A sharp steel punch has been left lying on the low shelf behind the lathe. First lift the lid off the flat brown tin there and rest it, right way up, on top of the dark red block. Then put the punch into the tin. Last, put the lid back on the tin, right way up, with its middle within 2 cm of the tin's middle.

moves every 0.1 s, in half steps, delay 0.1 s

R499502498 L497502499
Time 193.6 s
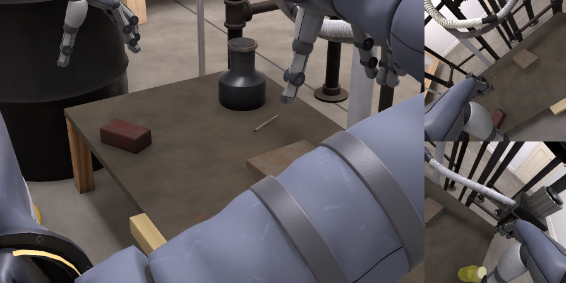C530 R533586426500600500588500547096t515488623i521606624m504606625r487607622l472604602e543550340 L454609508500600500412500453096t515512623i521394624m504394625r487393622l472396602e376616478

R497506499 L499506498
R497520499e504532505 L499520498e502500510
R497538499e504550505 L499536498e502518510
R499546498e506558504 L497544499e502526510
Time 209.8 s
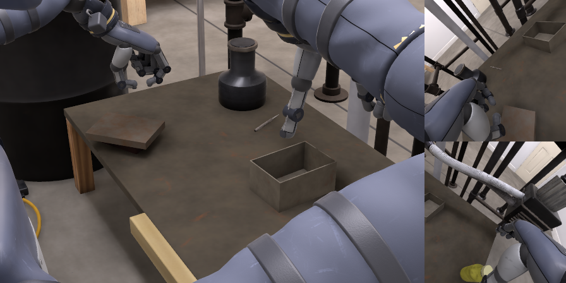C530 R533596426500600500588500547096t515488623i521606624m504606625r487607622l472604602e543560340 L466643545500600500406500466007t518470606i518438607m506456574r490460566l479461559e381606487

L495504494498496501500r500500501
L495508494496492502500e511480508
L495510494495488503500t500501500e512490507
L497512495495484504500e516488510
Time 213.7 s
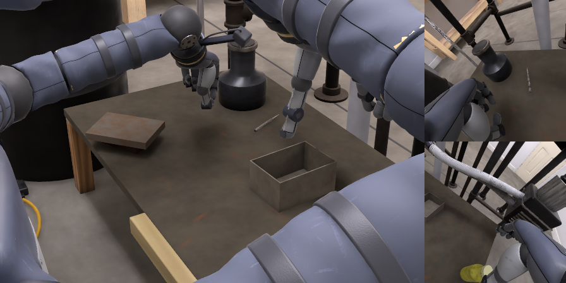C530 R533596426500600500588500547096t515488623i521606624m504606625r487607622l472604602e542560340 L500657553509600499488500401008t518470606i518436608m506457574r490460566l479461560e419623492

L547532515503468492500
L547528515503468492500
L548524517504466494500
L548522517506466493500
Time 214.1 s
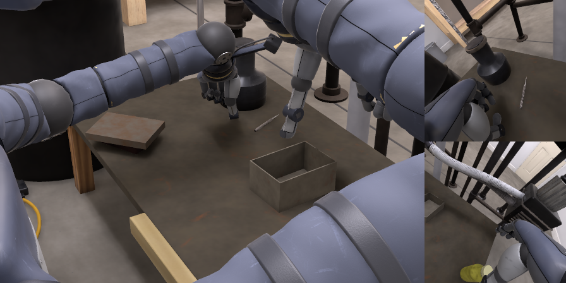C530 R533596426500600500588500547096t515488623i521606624m504606625r487607622l472604602e542560340 L511664558514599503513501401008t518470606i518436608m506457574r490460566l479461560e435626489

L547520515506468493500
L540518514506472493500
L534514511505476496500
L523510507503480496500
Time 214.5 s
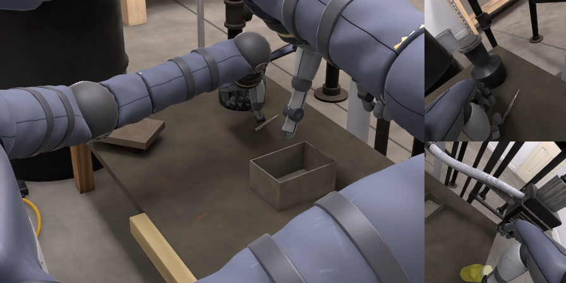C530 R533596426500600500588500547096t515488623i521606624m504606625r487607622l472604602e542560340 L521668562517598509534503406008t518470606i518436608m506457574r490460566l479461560e453623485

L516506501503486496500
hold
L497500495502498499500
hold
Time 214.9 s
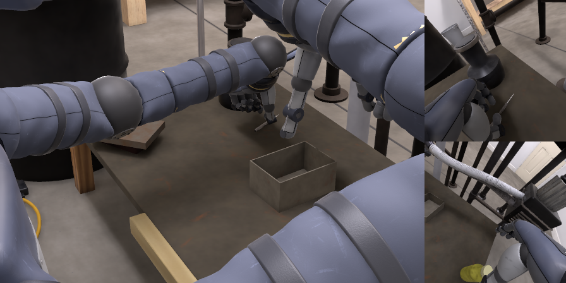C530 R533596426500600500588500547096t515488623i521606624m504606625r487607622l472604602e542560340 L523668562518598511540503408008t518470606i518436608m506457574r490460566l479461560e458621483

hold
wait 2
L496500495
hold
hold
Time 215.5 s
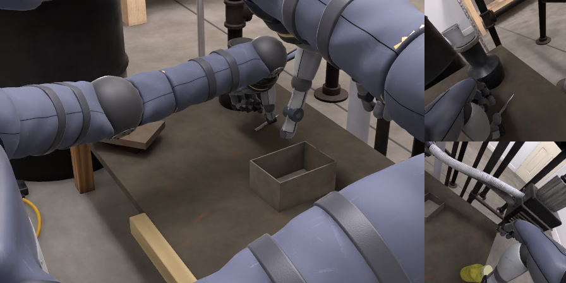C530 R533596426500600500588500547096t515488623i521606624m504606625r487607622l472604602e542560340 L524668563518598511540503408008t518470606i518436608m506457574r490460566l479461560e459621482

hold
L495510494
L493520494
L493522494
L493518494
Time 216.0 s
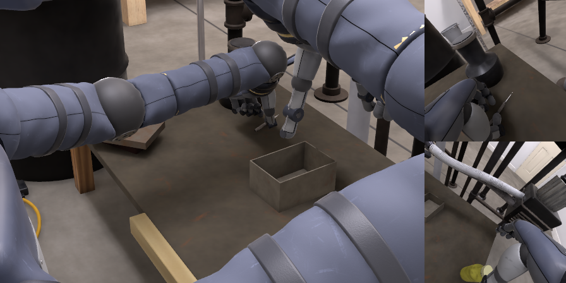C530 R533596426500600500588500547096t515488623i521606624m504606625r487607622l472604602e542560340 L524672563518598511540503408008t518470606i518436608m506457574r490460566l479461560e460621482

L494516492
L494512492
L492508493
L492506493
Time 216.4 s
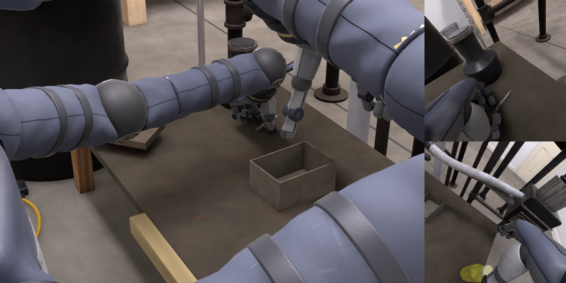C530 R533596426500600500588500547096t515488623i521606624m504606625r487607622l472604602e542560340 L524674563518598511540503408008t518470606i518436608m506457574r490460566l479461560e460622481

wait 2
Lt500496501i501505500
hold
Li501505500
Lt500497501i501505500
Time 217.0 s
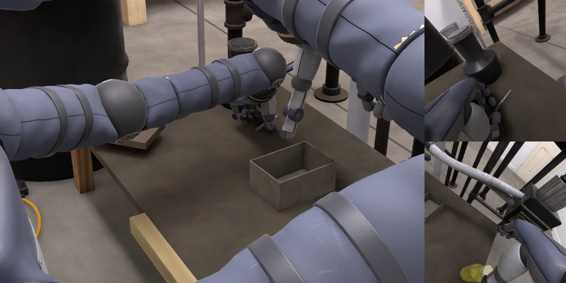C530 R533596426500600500588500547096t515488623i521606624m504606625r487607622l472604602e543560340 L524674563518598511540503408003t518467606i519441608m506457574r490460566l479461560e460622481

Lt500498500i500505500
Lt500498500i500505500
Lt499498500i500505499
Lt499502500i500501499
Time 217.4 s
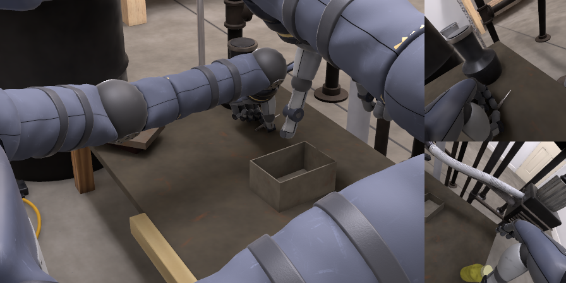C530 R533596426500600500588500547096t515488623i521606624m504606625r487607622l472604602e542560340 L524674563518598511540503408000t518465606i519445608m506457574r490460566l479461560e460622481

Lt500500499i501502499m500499499r500500498l500500498
Li500501499m500500497r500500497
Lt500499500i500502499l500500497
Lm500500497r500500497
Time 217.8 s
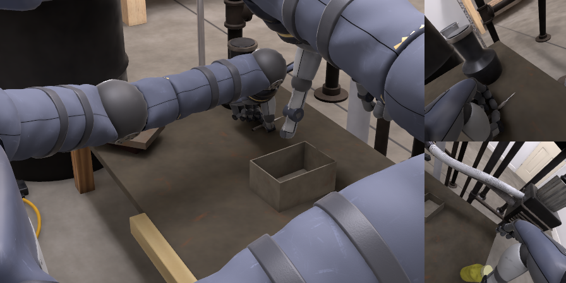C530 R533596426500600500588500547096t515488623i521606624m504606625r487607622l472604602e542560340 L524674563518598511540503408000t518465605i519447607m506457572r490460564l478460558e460622481

Li500501500m500500497r500500497l501500498
Lt499499501i500501500l501499498
Lm500500498r500499498
L492500493i500502500
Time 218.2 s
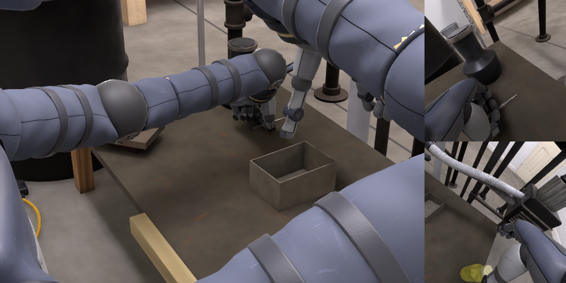C530 R533596426500600500588500547096t515488623i521606624m504606625r487607622l472604602e542560340 L524674563518598512540503408000t518464605i519448607m506457569r490459561l479460555e460622481

L492494493
L492488493t500498500
L495482494t500497499i500502499
L495480494
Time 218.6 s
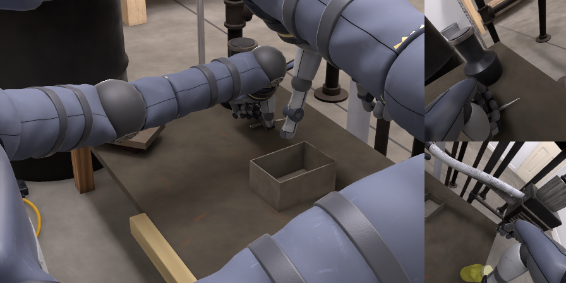C530 R533596426500600500588500547096t515488623i521606624m504606625r487607622l472604602e542560340 L524672563518598511540503408000t518464606i519448608m506457568r490459561l479459555e460621482

L495476494
L493482494
L493490494
hold
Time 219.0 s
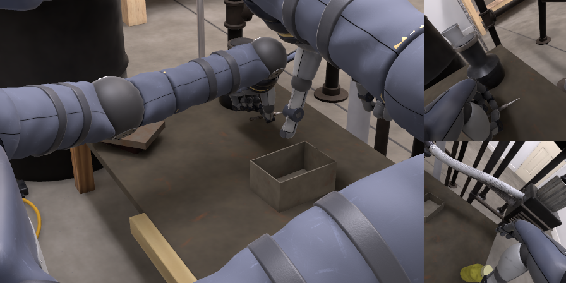C530 R533596426500600500588500547096t515488623i521606624m504606625r487607622l472604602e542560340 L524669563518598511540503408000t518464606i519448608m506457568r490459561l479459555e459621482

hold
hold
L493498490500506500500
L490494483498514501500
L484492475498522501500
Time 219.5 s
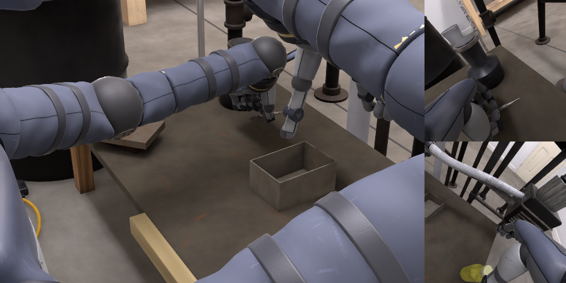C530 R533596426500600500588500547096t515488623i521606624m504606625r487607622l472604602e543560340 L523668562518598511537504407000t518464606i519448608m506457568r490459561l479459555e455623483

L482488471498528501500e453520513
L480488467497532504500
L479486465497534504500
L480486463497536504500
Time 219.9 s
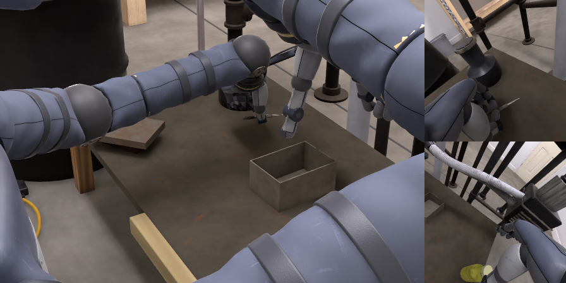C530 R533596426500600500588500547096t515488623i521606624m504606625r487607622l472604602e543560340 L520666556517598506516503401000t518464606i519448608m506457568r490459561l479459555e441627488

L479486464497536504500
L479486465496536502500
L481486465496536502500
L484486466497536504500
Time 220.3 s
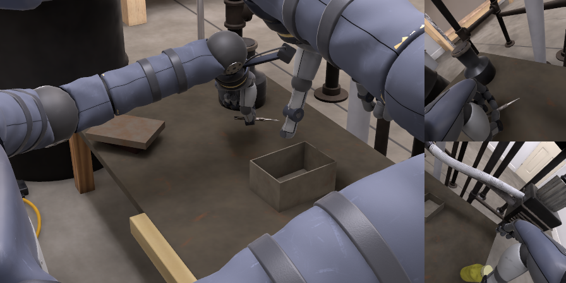C530 R533596426500600500588500547096t515488623i521606624m504606625r487607622l472604602e543560340 L516663549516599501493502400000t518464606i519448608m506457568r490459561l479459555e431628489

L488486466499534503500
L493486466499534503500
L495486467499536503500
L501486469500536500500
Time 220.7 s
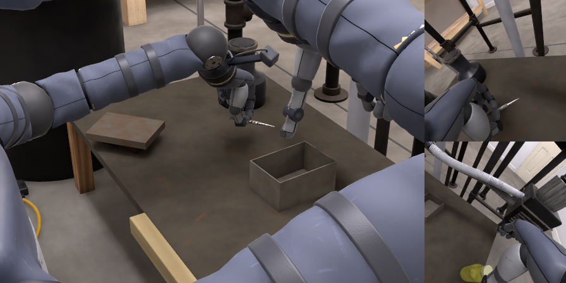C530 R533596426500600500588500547096t515488623i521606624m504606625r487607622l472604602e543560340 L514660541513599496467501406000t518464606i519448608m506457568r490459561l479459555e422627491

L503486470500534500500e499494503
L505486469501534502500e506492504
L507484468501534502500
L507486468501536502500
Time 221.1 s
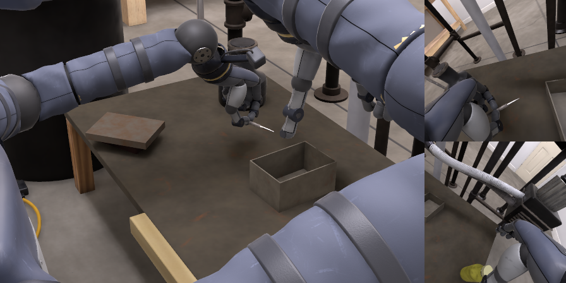C530 R533596426500600500588500547096t515488623i521606624m504606625r487607622l472604602e542560340 L515657535510599494443501418000t518464606i519448608m506457568r490459561l479459555e418624492

L505486469501536502500
L507486468501534502500
L509486467500534500500
L510488469501536502500
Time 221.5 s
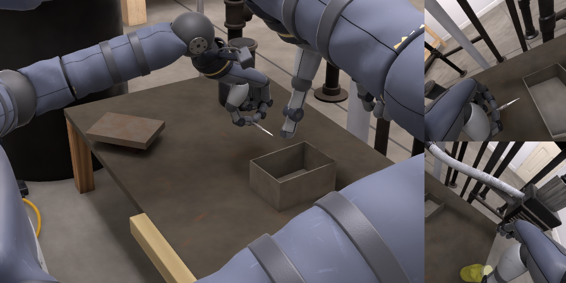C530 R533596426500600500588500547096t515488623i521606624m504606625r487607622l472604602e542560340 L517653527506600492422500438000t518464606i519448608m506457568r490459561l479459555e417622493

L510490469502536504500
L515496466502534504500
L518502467501534506500
L520506468502534508500
